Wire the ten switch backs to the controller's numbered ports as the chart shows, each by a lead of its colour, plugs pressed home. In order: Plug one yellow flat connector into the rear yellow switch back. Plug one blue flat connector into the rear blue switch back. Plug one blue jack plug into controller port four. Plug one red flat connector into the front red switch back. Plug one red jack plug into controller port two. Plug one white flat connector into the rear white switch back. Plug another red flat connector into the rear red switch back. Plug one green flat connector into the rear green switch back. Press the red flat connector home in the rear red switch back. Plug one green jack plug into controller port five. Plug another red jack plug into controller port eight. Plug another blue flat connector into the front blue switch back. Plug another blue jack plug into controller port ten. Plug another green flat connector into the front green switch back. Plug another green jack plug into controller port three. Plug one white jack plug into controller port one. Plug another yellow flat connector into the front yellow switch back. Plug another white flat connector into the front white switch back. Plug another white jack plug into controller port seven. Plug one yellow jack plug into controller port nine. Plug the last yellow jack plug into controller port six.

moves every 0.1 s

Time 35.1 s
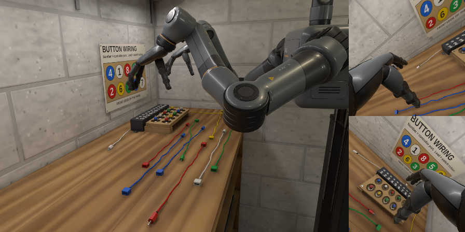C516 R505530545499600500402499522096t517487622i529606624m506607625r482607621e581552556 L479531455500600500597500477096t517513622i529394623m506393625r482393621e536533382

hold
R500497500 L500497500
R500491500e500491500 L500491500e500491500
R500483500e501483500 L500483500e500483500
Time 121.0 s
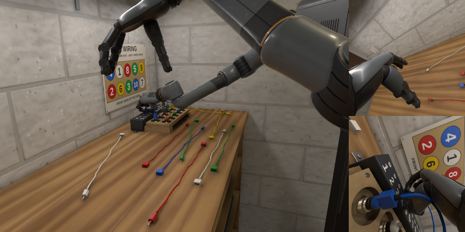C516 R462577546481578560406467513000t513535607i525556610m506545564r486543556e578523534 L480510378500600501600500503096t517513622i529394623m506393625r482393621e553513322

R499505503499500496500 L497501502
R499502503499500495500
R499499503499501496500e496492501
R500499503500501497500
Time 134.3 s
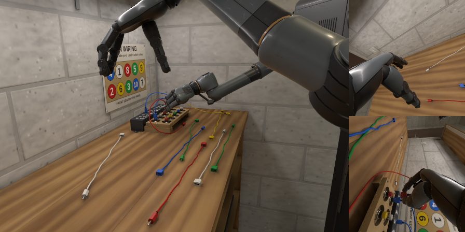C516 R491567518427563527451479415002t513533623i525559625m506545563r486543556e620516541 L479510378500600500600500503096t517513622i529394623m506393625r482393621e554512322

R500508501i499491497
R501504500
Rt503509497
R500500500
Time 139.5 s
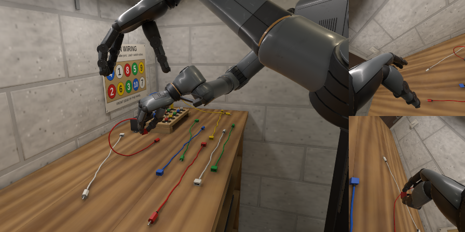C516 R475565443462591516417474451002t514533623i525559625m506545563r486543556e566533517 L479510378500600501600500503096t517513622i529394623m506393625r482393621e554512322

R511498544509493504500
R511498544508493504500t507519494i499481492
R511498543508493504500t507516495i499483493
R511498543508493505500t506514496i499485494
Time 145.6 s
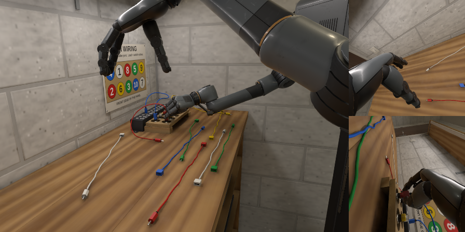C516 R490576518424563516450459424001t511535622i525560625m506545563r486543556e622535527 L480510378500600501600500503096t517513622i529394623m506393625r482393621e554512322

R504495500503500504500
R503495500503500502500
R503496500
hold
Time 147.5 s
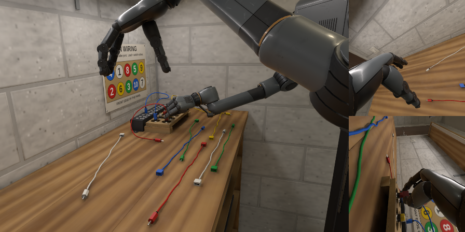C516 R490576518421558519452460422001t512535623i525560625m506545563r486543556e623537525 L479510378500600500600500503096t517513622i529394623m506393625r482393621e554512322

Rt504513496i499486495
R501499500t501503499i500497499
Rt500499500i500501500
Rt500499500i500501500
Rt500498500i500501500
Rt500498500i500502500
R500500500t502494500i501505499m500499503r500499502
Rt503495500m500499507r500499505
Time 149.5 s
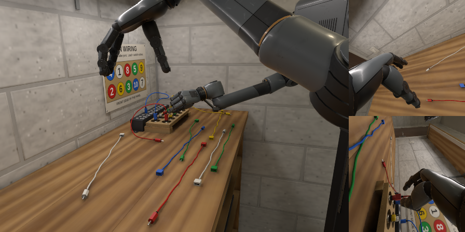C516 R497568516421559519451460422012t516527623i525566625m506544575r487540567e631531527 L479510378500600500600500503096t517513622i529394623m506393625r482393621e554512322

R512474497
R510474498
R508477497
R505483498
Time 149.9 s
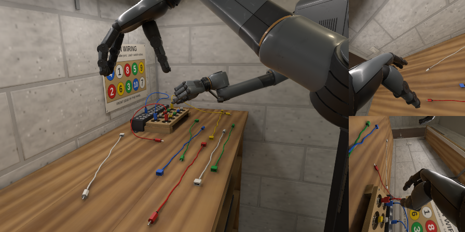C516 R502557515421559519451460422012t516527623i525566625m506544575r487540567e636523531 L480510378500600500600500503096t517513622i529394623m506393625r482393621e554512322

R502490499
R501496500
R500499500
hold
hold
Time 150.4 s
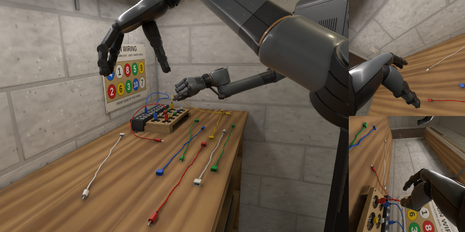C516 R502555515421559519451460422012t516527623i525566625m506544575r487540567e636521532 L480510378500600500600500503096t517513622i529394623m506393625r482393621e554512322

Rt500499500i500501500
Rt500494502i500508502
Rt500481502i502521502
Rt501472501i503531500
Rt501471498i503529497
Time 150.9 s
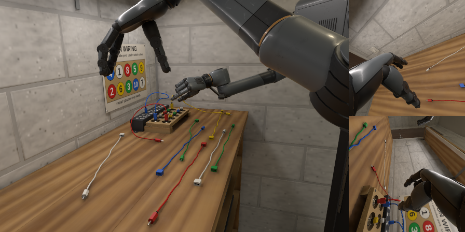C516 R502555515421559519451460422040t516509626i527588627m506544575r487540567e636522532 L480510378500600500600500503096t517513622i529394623m506393625r482393621e554512322

Rt501478496
Rt500488497
hold
hold
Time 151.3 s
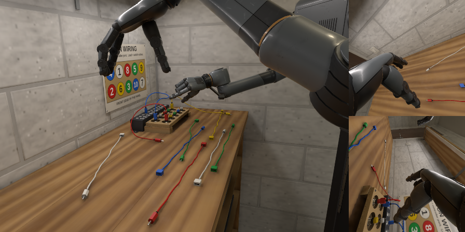C516 R502555515421559519451460422070t517488622i529605624m506544575r487540567e636522532 L480510378500600500600500503096t517513622i529394623m506393625r482393621e554512322

R500497499500503500500t500503501i500496501
R498493497500507500500t500509502i499491501
R496488495499513500500t500511501i499489500
R494483492499518499500t500511501i499491499
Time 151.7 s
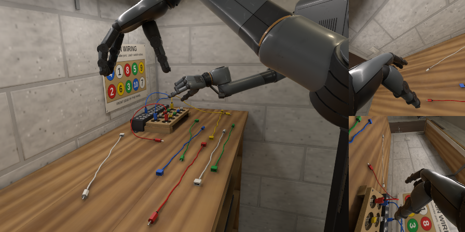C516 R501553514423559525446460426060t517493624i528596626m506544575r487540567e636521532 L480510378500600500600500503096t517513622i529394623m506393625r482393621e554512322

R490479488499523498500t500510497i499491493
R486478484498527495500t500511490i499488486
R482481481496527491500t500512485i499489486
R479487480494525487500t500510487i499490491
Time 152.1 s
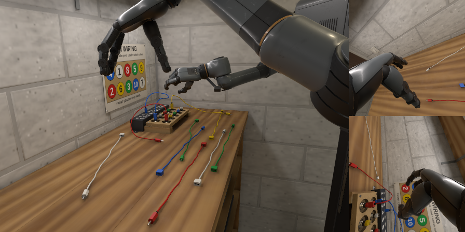C516 R496544509443566550418463456034t517511615i527579612m506544575r487540567e620518540 L480510378500600500600500503096t517513622i529394623m506393625r482393621e554512322

R476492479491522483500t500510493i499490497
R475495478488517480500t500510498i499490499
R477500479486511477500t500511499i500494499
R480506482484505477500t500509500i500495500
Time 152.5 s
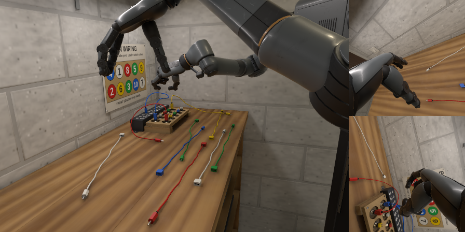C516 R487542502474582551404481482018t517522608i526568609m506544575r487540567e589523537 L479510378500600500600500503096t517513622i529394623m506393625r482393621e554512322

R484513487482499478500t500497499i500498499
R487519491480495479500t500499499i499494498m500500498r500500498
R490523494479491480500t500499500i500498500m500500501r500500501
R492525496479487482500t500502500m500500501r500500501
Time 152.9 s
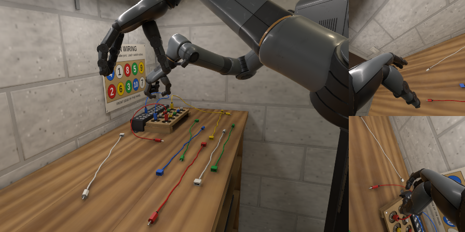C516 R481550496504596527402509481013t517524607i525563608m506544574r487540566e577524532 L480510378500600500600500503096t517513622i529394623m506393625r482393621e554512322

R493525497480484485500t500504500r500500501
R493525498480482487500t500504499i500497499m500500499r500500499
R494524497480480489500t500502500i500501500m500500499r500500499
R494524497481479491500t500502499i500498499
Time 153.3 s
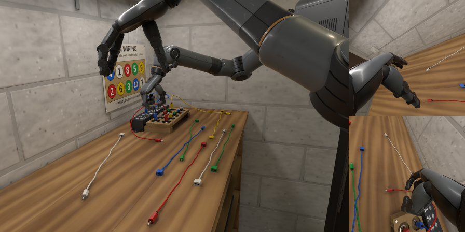C516 R479562494525597499417521449008t517529607i525562608m506544574r487540566e571525528 L480510378500600500600500503096t517513622i529394623m506393625r482393621e554512322

R494524498482479492500t500500501i500502501m500500501r500500501
R494524497483479493500
R494526496485482494500
R494529495489487495500
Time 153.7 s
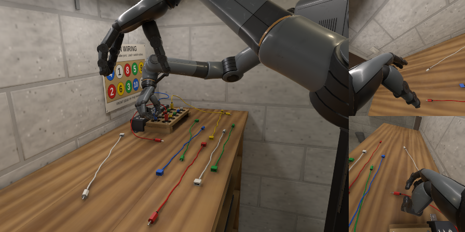C516 R477571492537592486436514425008t517529608i525564609m506544575r487540567e559525520 L479510378500600500600500503096t517513622i529394623m506393625r482393621e554512322

R495529495494492497500
R495525496497496499500
R497519497499498500500
R498511498
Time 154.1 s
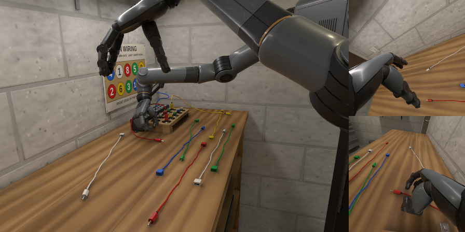C516 R474583490543589482445509417008t517529608i525564609m506544575r487540567e551524511 L479510378500600500600500503096t517513622i529394623m506393625r482393621e554512322

R499505500
hold
hold
hold
hold
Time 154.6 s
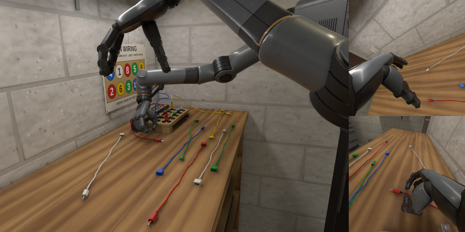C516 R474585490542589482445510417008t517529608i525564609m506544575r487540567e551524511 L479510378500600500600500503096t517513622i529394623m506393625r482393621e554512322

R502502497
R504504494500501500500
R507507490501503500500
R509510488501504500500
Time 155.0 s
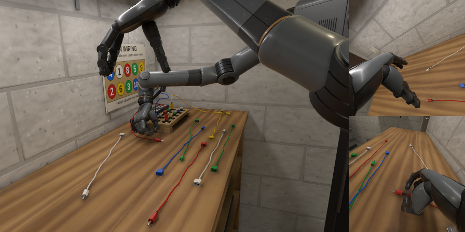C516 R476586488542589482443510418008t517529608i525564609m506544575r487540567e554526512 L479510378500600500600500503096t517513622i529394623m506393625r482393621e554512322

R510512488500503500500
R507511490500503500500
R504511493
R502510497
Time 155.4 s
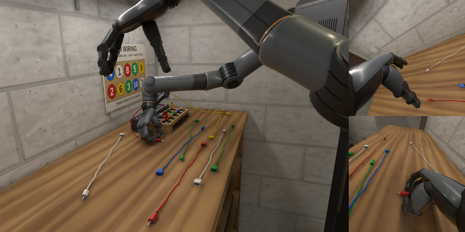C516 R479592483541589481440511421008t517529608i525564609m506544575r487540567e558531512 L480510378500600500600500503096t517513622i529394623m506393625r482393621e554512322

R501507499
R500504500
R500502500
hold
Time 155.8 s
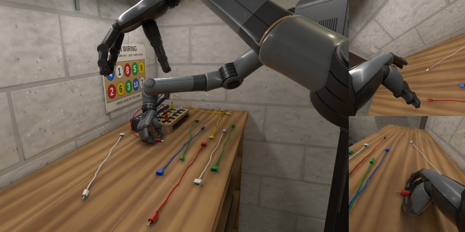C516 R479593483541589481440510421008t518529608i525564609m506544575r487540567e558531511 L480510378500600500600500503096t517513622i529394623m506393625r482393621e554512322

Rt499500500
hold
Rt499503500i500497500
R500501500500496500500t499504500i499495500
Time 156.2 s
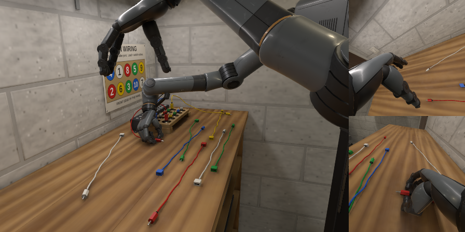C516 R479593483541589481441510420007t518530607i525562609m506544575r487540567e558531511 L480510378500600500600500503096t517513622i529394623m506393625r482393621e554512322

R500501500499493500500
R500502500499495500500i500495500
R499503499500498500500i500495500
Rt500497501i500499500
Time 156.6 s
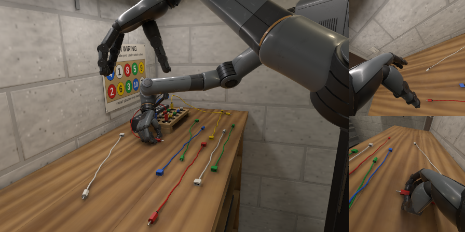C516 R479593483542589483446510417002t518532607i525557609m506544575r487540567e555530510 L480510378500600500600500503096t517513622i529394623m506393625r482393621e554512322

Rt500504499i499495497m500500499r500500498
Rt501510496i499490494m500500497r500500497
Rt501514495i499487492r500500497
Rm500500497r500500497
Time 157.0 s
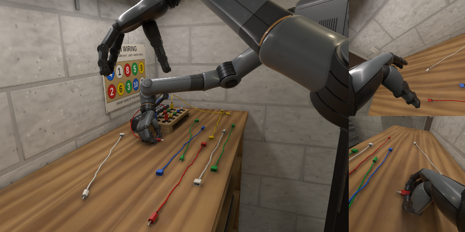C516 R479594483542589483446510417000t517534606i525555608m506544572r487540564e555530510 L480510378500600500600500503096t517513622i529394623m506393625r482393621e554512322

Ri499488493m500500497r500500497
Rm500500497r500500497
Rm500500497r500500497
hold
Rm500500497r500501497
